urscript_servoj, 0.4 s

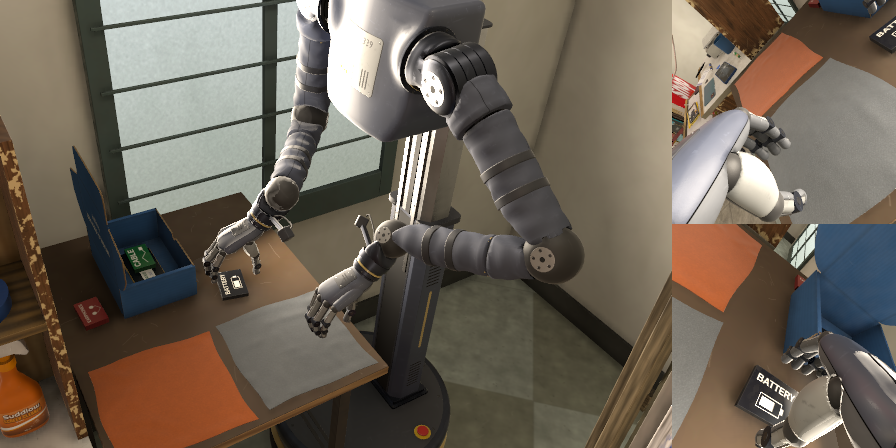R joints -4 11 -49 101 -31 -75 66, 369 -49 52, 1 -4 -100, 98 -20 2, 81, tips 15 -1 125, 21 94 126, 4 95 125, -12 95 122, -27 94 107. L joints -8 59 -60 128 -21 -57 76, 272 209 91, 2 3 -100, -99 16 -2, 50, tips 15 -14 124, 21 -79 126, 4 -79 126, -12 -80 122, -27 -82 109. Torso joints 888. Base. Camera 822 1012 1086, -44 -66 -61, -86 51 7
servoj([-0.0657, 0.1918, -0.8626, 1.7708, -0.5388, -1.3096, 1.1488]) # right
rq_move(40) # right
set_thumb([0.015, -0.001, 0.125]) # right
set_index([0.021, 0.094, 0.126]) # right
set_middle([0.004, 0.095, 0.125]) # right
set_ring([-0.012, 0.095, 0.122]) # right
set_little([-0.027, 0.094, 0.107]) # right
servoj([-0.1444, 1.0277, -1.0465, 2.2265, -0.3742, -1.0023, 1.3305]) # left
rq_move(123) # left
set_thumb([0.015, -0.014, 0.124]) # left
set_index([0.021, -0.079, 0.126]) # left
set_middle([0.004, -0.079, 0.126]) # left
set_ring([-0.012, -0.080, 0.122]) # left
set_little([-0.027, -0.082, 0.109]) # left
set_torso([0.888])
set_base([0.000, 0.000, 0.0000])

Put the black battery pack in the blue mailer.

servoj([-0.0671, 0.1874, -0.8606, 1.7028, -0.5512, -1.2529, 1.1817]) # right
rq_move(52) # right
set_thumb([0.015, 0.000, 0.125]) # right
set_index([0.021, 0.093, 0.126]) # right
set_middle([0.004, 0.094, 0.125]) # right
set_ring([-0.012, 0.094, 0.122]) # right
set_little([-0.027, 0.096, 0.106]) # right
rq_move(122) # left
set_thumb([0.015, -0.015, 0.124]) # left
set_index([0.021, -0.079, 0.125]) # left
set_middle([0.004, -0.079, 0.125]) # left
set_ring([-0.012, -0.081, 0.122]) # left
